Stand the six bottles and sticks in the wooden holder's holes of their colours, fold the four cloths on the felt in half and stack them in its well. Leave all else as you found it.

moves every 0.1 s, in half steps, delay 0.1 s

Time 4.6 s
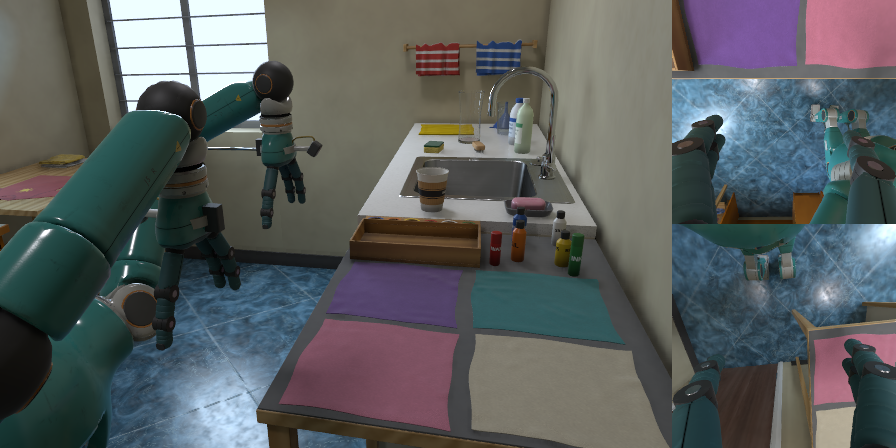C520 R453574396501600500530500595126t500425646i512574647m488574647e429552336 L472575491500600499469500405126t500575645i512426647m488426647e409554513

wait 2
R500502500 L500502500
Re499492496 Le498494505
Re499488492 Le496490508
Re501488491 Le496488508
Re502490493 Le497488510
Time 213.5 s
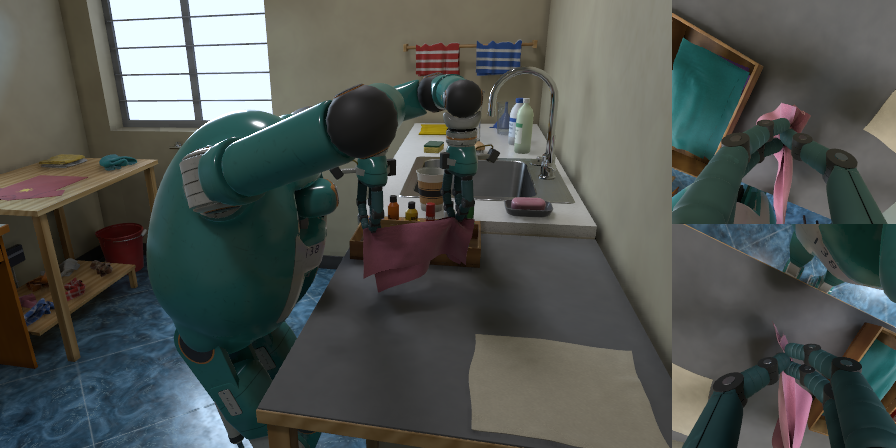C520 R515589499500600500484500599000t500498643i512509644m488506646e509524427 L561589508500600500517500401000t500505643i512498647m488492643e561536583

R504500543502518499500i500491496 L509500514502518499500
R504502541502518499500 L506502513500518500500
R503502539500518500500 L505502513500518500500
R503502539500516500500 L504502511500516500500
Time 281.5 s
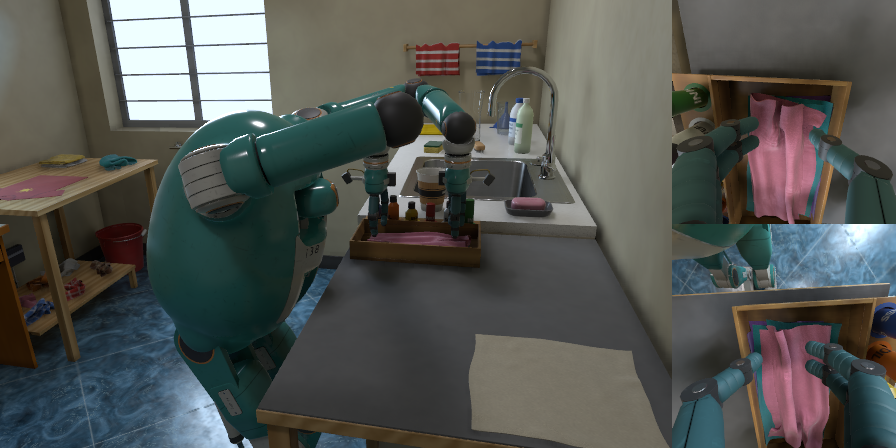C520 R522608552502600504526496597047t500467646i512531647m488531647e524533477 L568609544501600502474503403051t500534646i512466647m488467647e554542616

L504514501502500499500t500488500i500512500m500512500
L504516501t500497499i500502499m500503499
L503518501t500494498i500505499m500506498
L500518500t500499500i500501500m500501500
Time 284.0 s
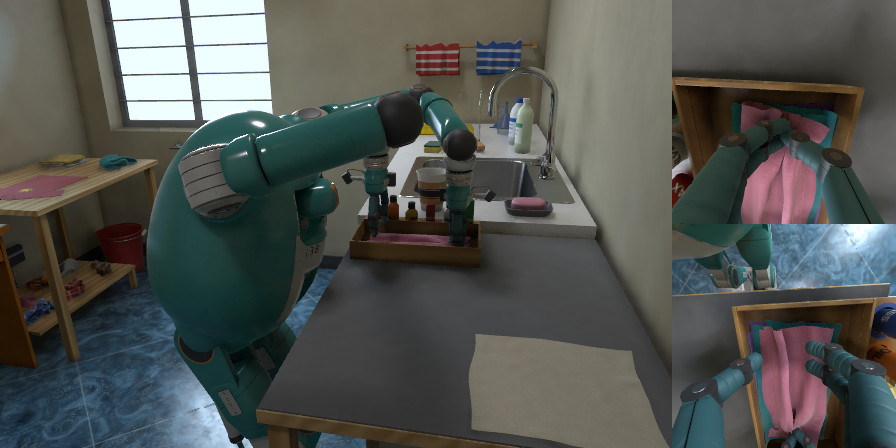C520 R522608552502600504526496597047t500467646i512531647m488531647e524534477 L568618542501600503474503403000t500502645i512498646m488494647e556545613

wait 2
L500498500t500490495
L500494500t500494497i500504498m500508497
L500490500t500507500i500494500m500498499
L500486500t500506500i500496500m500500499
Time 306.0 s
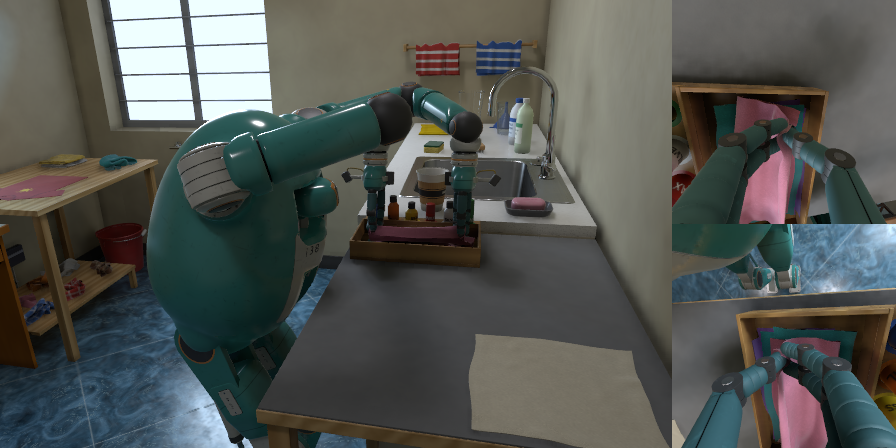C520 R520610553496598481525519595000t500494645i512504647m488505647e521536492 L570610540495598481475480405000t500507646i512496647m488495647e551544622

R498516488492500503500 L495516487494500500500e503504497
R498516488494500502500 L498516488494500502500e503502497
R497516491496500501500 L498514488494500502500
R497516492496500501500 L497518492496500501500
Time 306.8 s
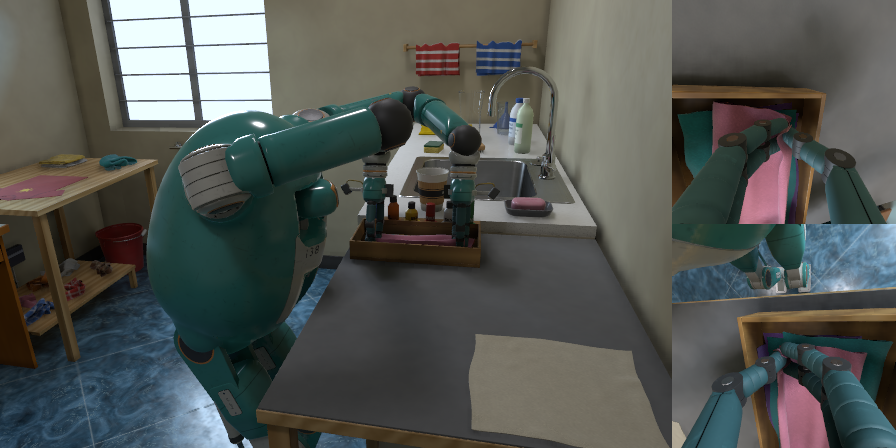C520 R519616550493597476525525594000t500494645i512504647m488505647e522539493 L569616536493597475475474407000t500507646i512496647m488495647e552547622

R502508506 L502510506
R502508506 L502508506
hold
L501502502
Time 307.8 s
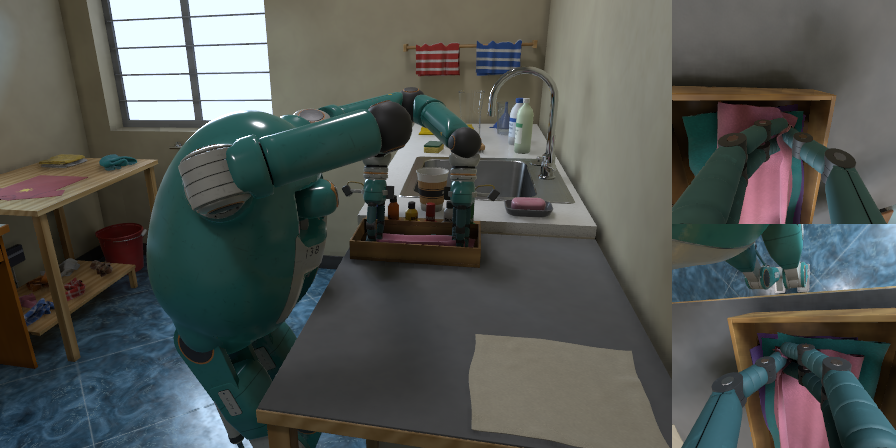C520 R520616551494597476525524594000t500494645i512504647m488505647e522539494 L570617538494597476475475406000t500507646i512496647m488495647e551547622

R500482506504500499500 L501482510504500499500
R500480506506500498500 L504480511506500498500
R502478506506500498500 L503478509506500500500
R503478508506500498500 L504478511506500500500
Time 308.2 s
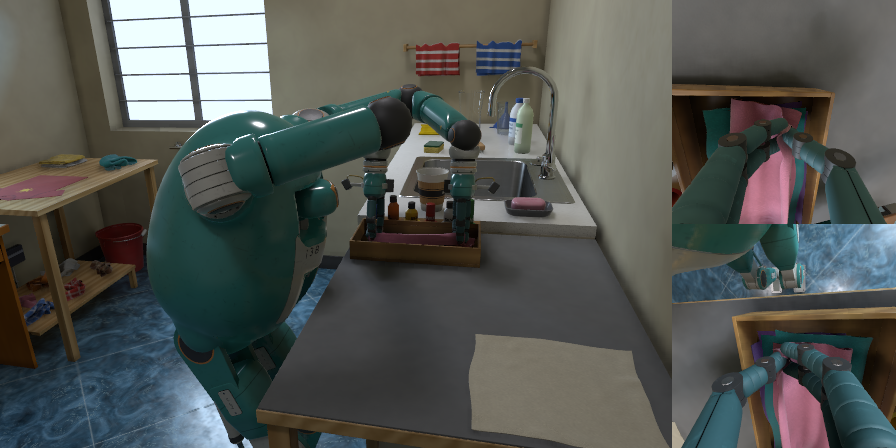C520 R520612553495598480525521595000t500494645i512504647m488505647e522536492 L570612540495598479475479405000t500507646i512496647m488495647e550545623

R501476510506500498500 L505476513506500498500
R504476511506500498500 L505474513506500498500
R505474513506500500500 L503474516506500498500
R505472515506500500500e494480500 L504474518508500497500
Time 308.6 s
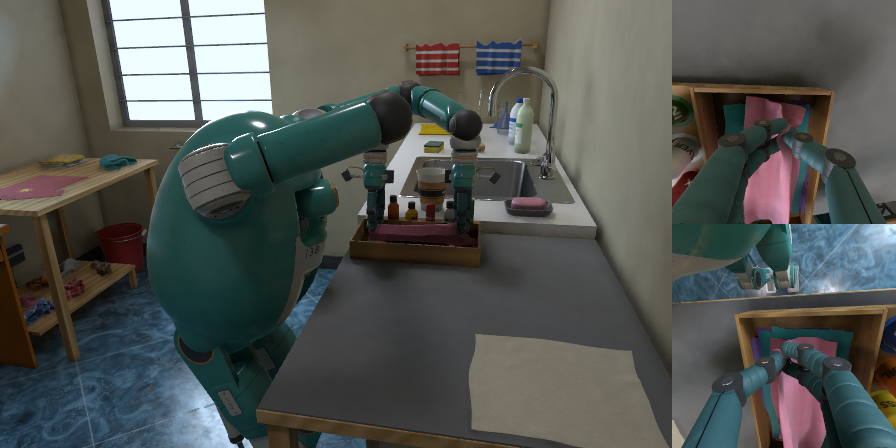C520 R521607555496599484525516595000t500494645i512504647m488505647e521534492 L571607543496599484475483405000t500507646i512496647m488495647e549542624

R504472518508500497500e494480500 L505472520508500499500
R505472520508500497500 L505470520508500499500
R505472520508500497500 L505472520508500497500
R506468519508500497500 L506468517508500497500
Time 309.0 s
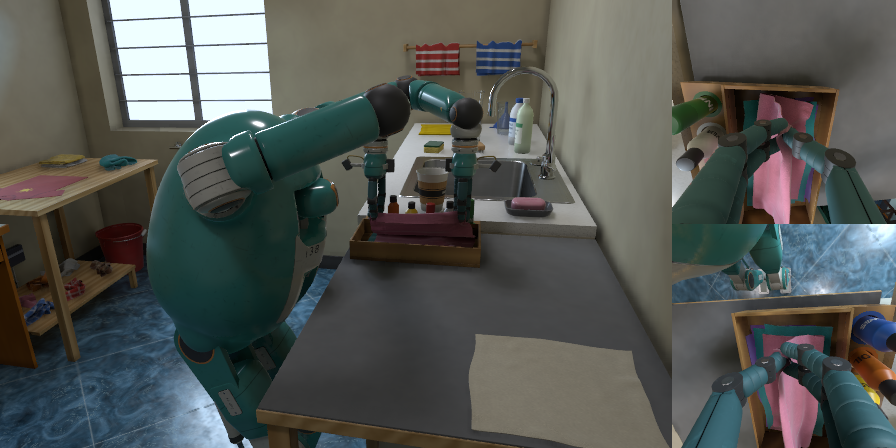C520 R522601559498599490526511596000t500494645i512504647m488505647e520531492 L572601548497599489475489404000t500507646i512496647m488495647e548539624

R505468515508500499500 L503468514508500499500
R502466512508500499500 L503466509508500497500
R500464506506500498500 L502464506508500497500
R501462502506500498500 L501462504508500497500
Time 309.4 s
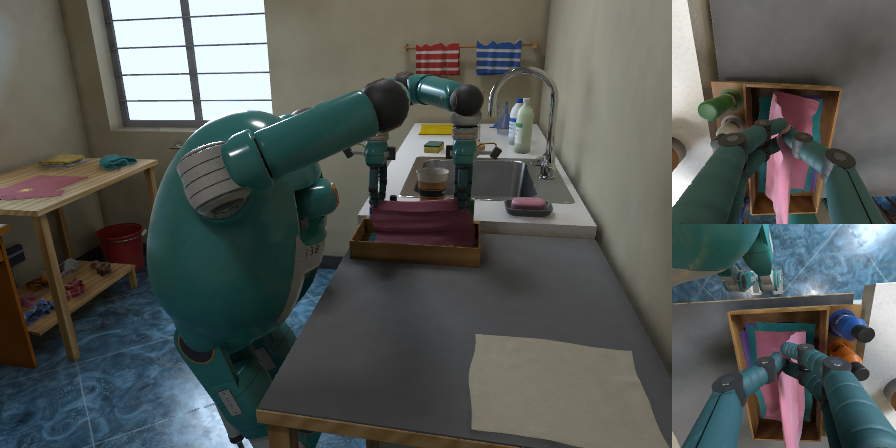C520 R523593563499600496526504597000t500494645i512504647m488505647e519528491 L573593551499600495474495403000t500507646i512496647m488495647e548536624

R501460502506500498500 L501460502506500500500
R501458502506500498500e492476490 L500458500506500500500e501478491
R500458500e491474492 L500460500e499476490
R499460498 L499460498502500499500
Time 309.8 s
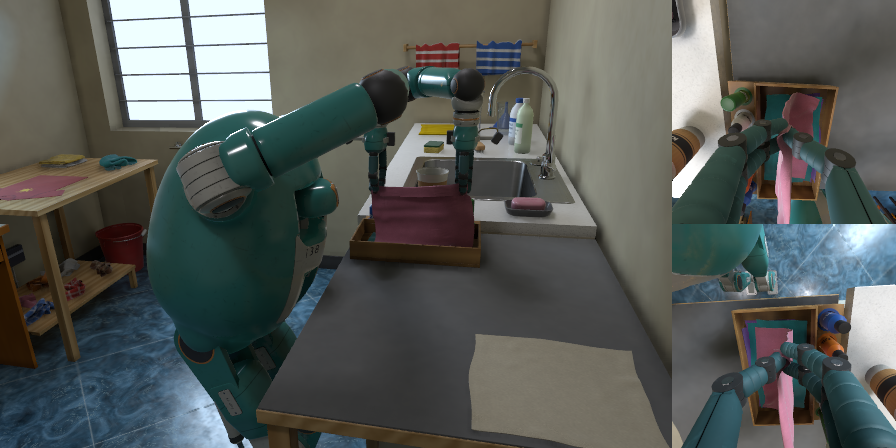C520 R523584563501600500526500597000t500494645i512504647m488505647e518523489 L573584551500600500474499403000t500507646i512496647m488495647e548531621

R497462492 L497462492
R498462488 L497462486
R497462480 L497462480
R495464474 L495464474
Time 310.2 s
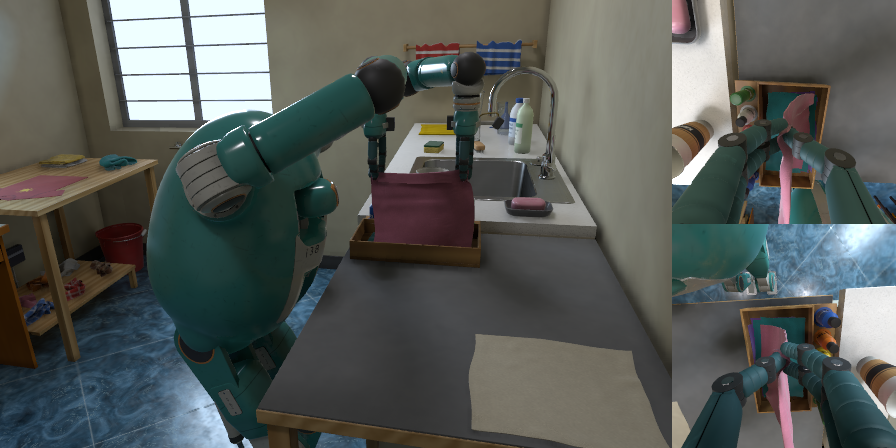C520 R522576561501600500526500597000t500494645i512504647m488505647e517519486 L572576549500600500474500403000t500507646i512496647m488495647e549528618

R494466470 L493466473
R495468472 L495466472
R495468472 L497468472
R497468472 L497468472
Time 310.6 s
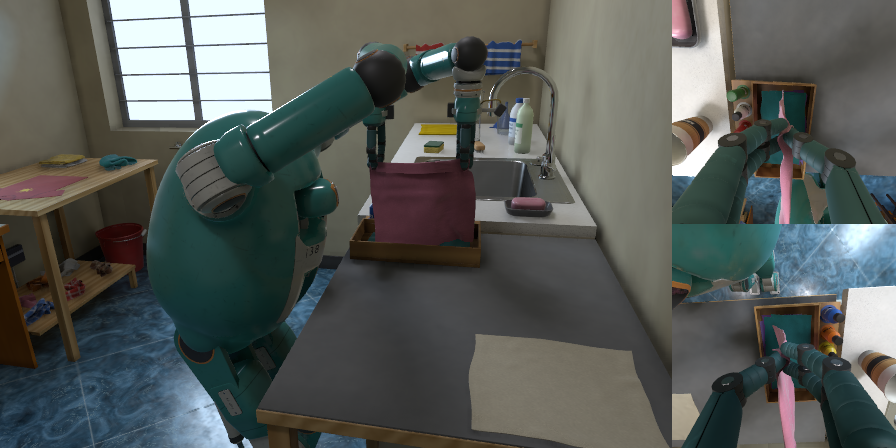C520 R521568555501600500526500597000t500494645i512504647m488505647e517516480 L571568543500600500474500403000t500507646i512496647m488495647e550525612

R497468472e493480473 L497468472
R498468471e492480471 L498470469
R500474468 L500474468
R502480468 L502478468499500498500
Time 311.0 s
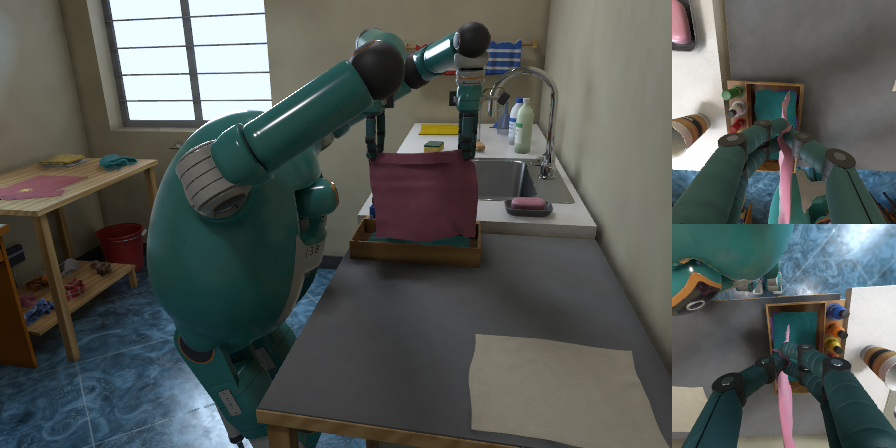C520 R520561548501600500526500597000t500494645i512504647m488505647e515512474 L570561537500600500474500403000t500507646i512496647m488495647e552522605

R504486469 L503486467
R505492466 L505492466
R507498464 L507498464
R509502463 L509502463
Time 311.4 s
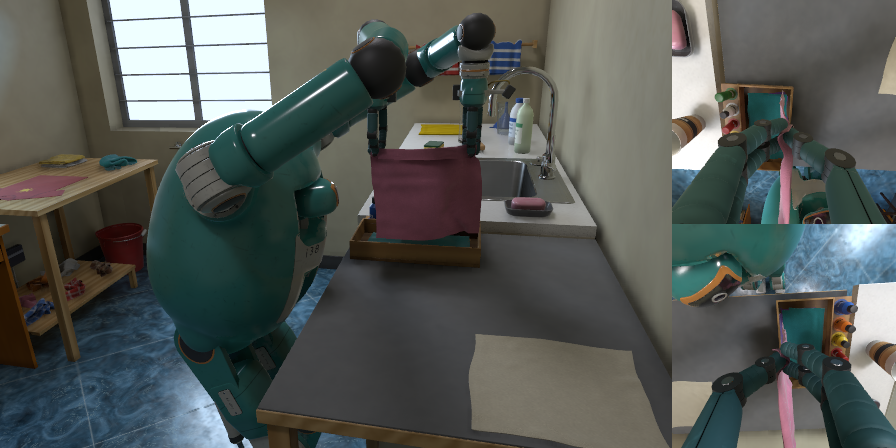C520 R521559541501600500526500597000t500494645i512504647m488505647e515512467 L571559529500600500474500403000t500507646i512496647m488495647e554521598

R511504464 L511504464
R512506468 L512506468
R511506475 L511506475
R511506483 L509508484
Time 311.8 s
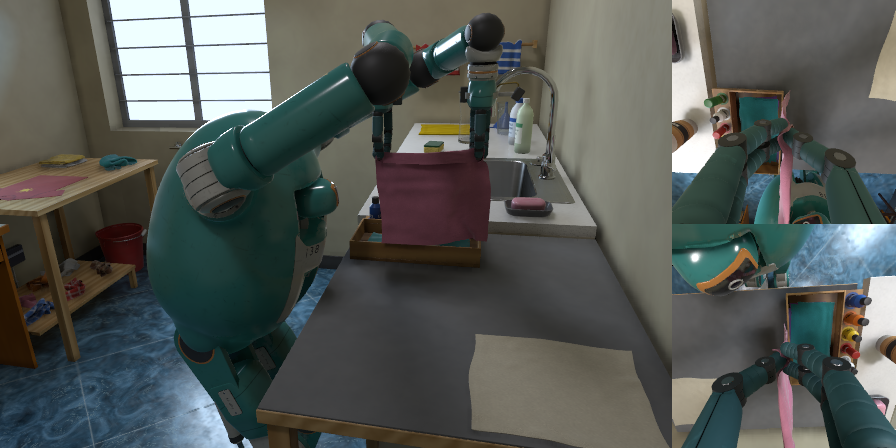C520 R523560533500600500526500597000t500494645i512504647m488505647e516514460 L574560522500600500474500403000t500507646i512496647m488495647e555522591

R509510490 L509510490
R509516495 L509516495
R507520496 L507520496e502504499
R505522496e502506493 L505522496e502502499
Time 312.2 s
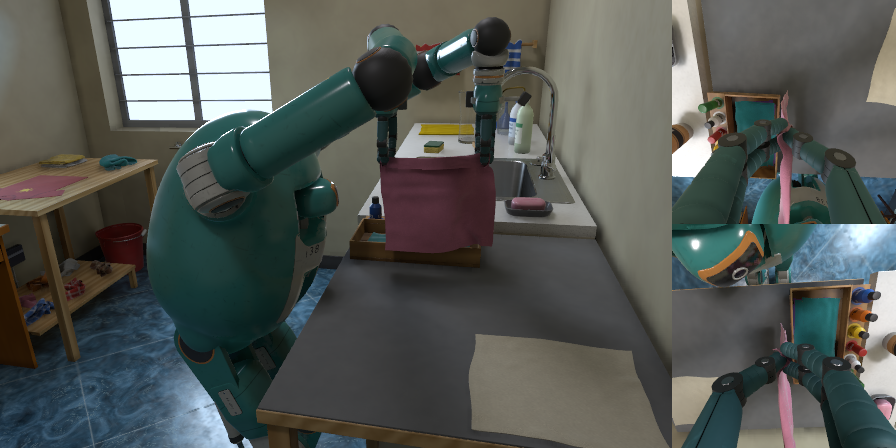C520 R525562531500600500526500597000t500494645i512504647m488505647e517516458 L576562520500600500474500403000t500507646i512496647m488495647e556523589

R503522497e502506493 L503520497
R502522499e504510492 L504520499
R503520501e504508499 L504520499
R504518499 L502522499
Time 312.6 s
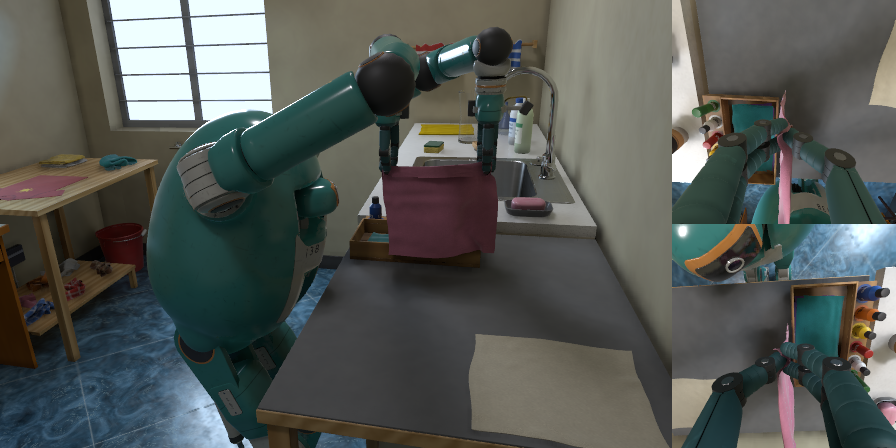C520 R526567531501600500526500597000t500494645i512504647m488505647e517518458 L577567519500600500474500403000t500507646i512496647m488495647e557524590

R502508499 L502510499
L500502500
hold
hold
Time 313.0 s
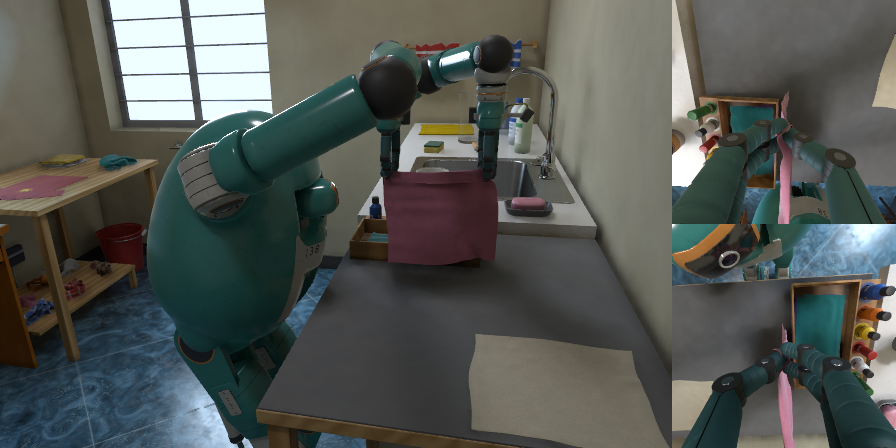C520 R527569531501600500526500597000t500494645i512504647m488505647e518518457 L577569519500600500474500403000t500507646i512496647m488495647e557525590

hold
hold
hold
hold
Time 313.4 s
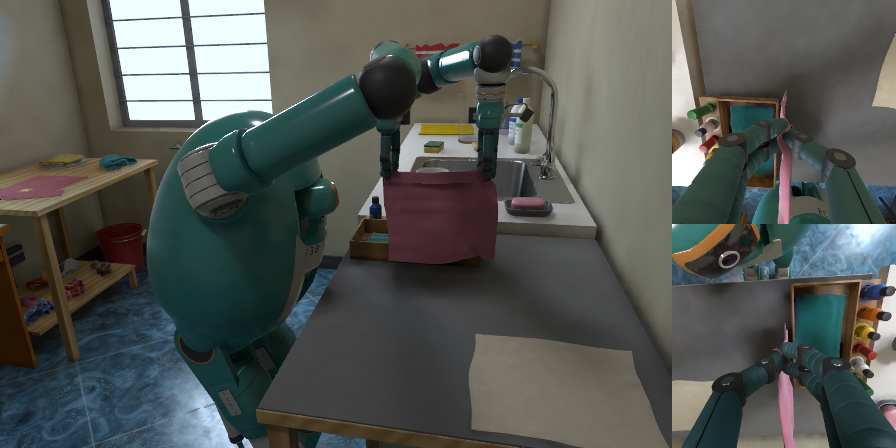C520 R527569531500600500526500597000t500494645i512504647m488505647e518518457 L577569519500600500474500403000t500507646i512496647m488495647e557525590

hold
hold
hold
hold
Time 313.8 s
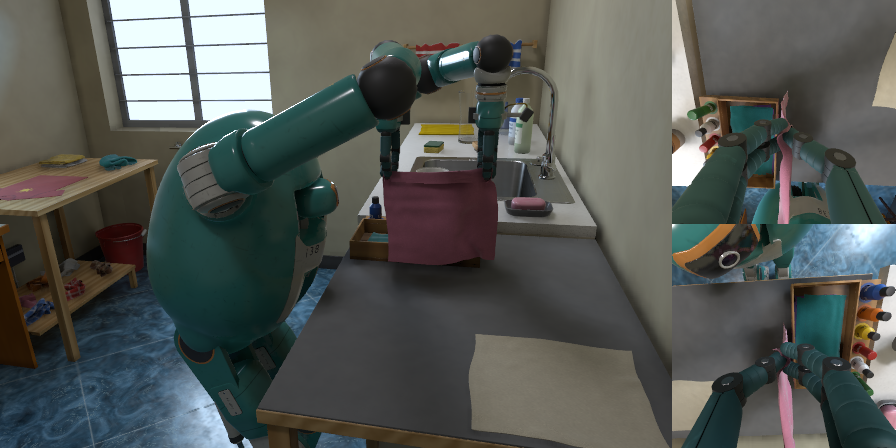C520 R527569531500600500526500597000t500494645i512504647m488505647e518518458 L577569519500600500474500403000t500507646i512496647m488495647e557525590

hold
hold
R500508500 L500508500
R499516498 L500514500
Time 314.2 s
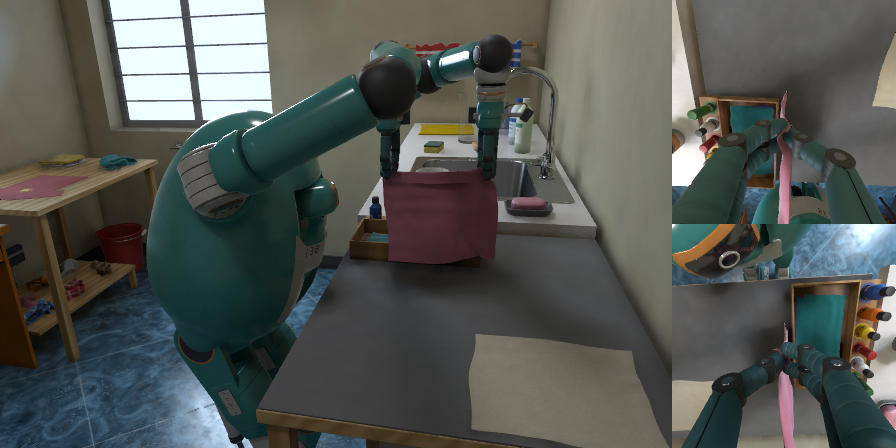C520 R527569531501600500526500597000t500494645i512504647m488505647e518518457 L577569519500600500474500403000t500507646i512496647m488495647e557525590

R499520498 L499520498
R499522496 L499522496
R498524494 L498524494
R499524492 L499526492
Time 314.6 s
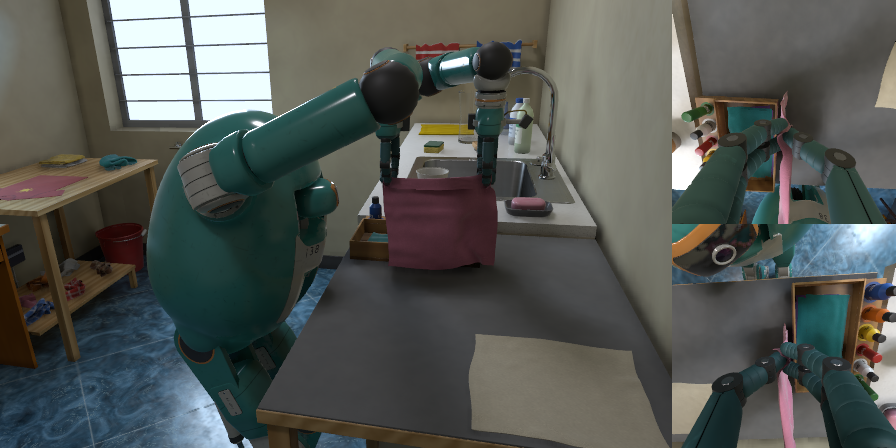C520 R526574530500600500526500597000t500494645i512504647m488505647e519521456 L576574518500600500474500403000t500507646i512496647m488495647e558527590

R499526490 L499526490
R497528484 L497526486
R495526479 L495528479
R493526475 L493528475
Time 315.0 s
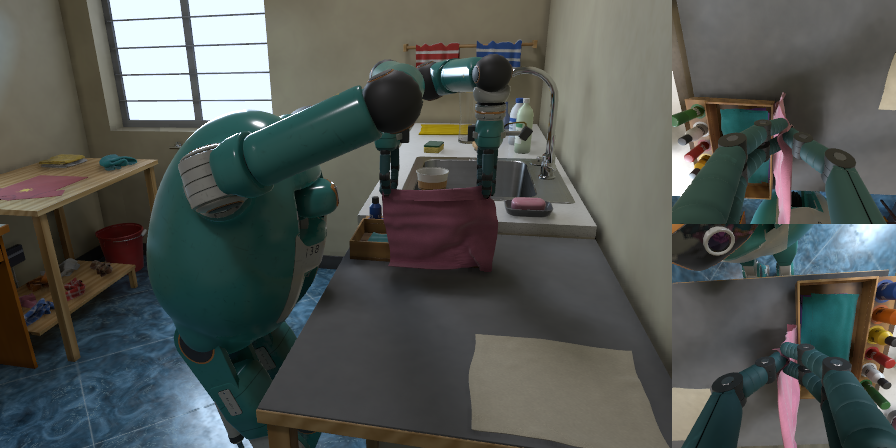C520 R526580527501600500526500597000t500494645i512504647m488505647e519524453 L576579516500600500474500403000t500507646i512496647m488495647e559530587

R493528473 L493528473
R492530471 L492528471
R492532471501500502500 L492530471
R492530471 L492532471
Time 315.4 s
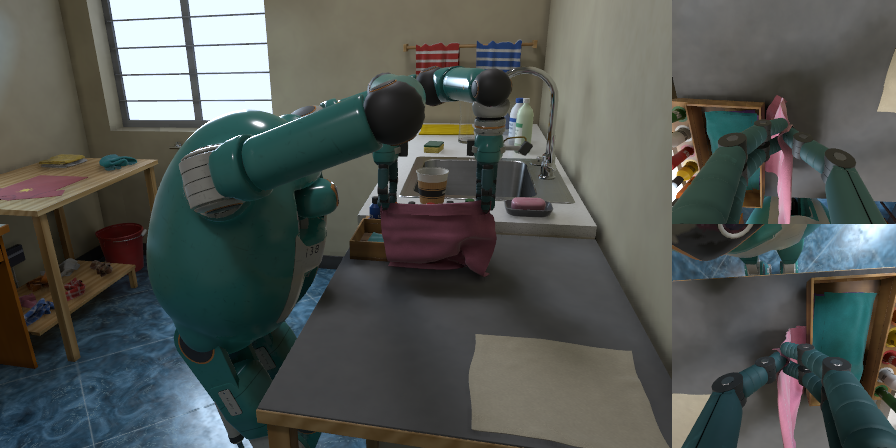C520 R524586521501600500526500597000t500494645i512504647m488505647e519528446 L574586509500600500474500403000t500507646i512496647m488495647e560533582

R490530472502500499500e493510468 L491532469
R491530469 L491530469
R491532467 L493530468502500499500
R491532467 L493532467
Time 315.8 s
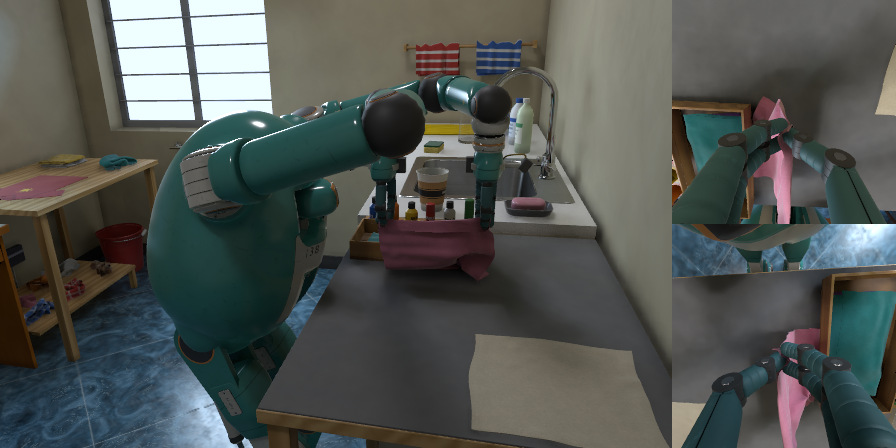C520 R522593514501600501526499597000t500494645i512504647m488505647e518531439 L572593503500600500475500403000t500507646i512496647m488495647e561536575

R493532467502500499500 L491532467
R493532467 L491532467502500499500
R491530467 L491530467
R491530467502500499500 L490532465
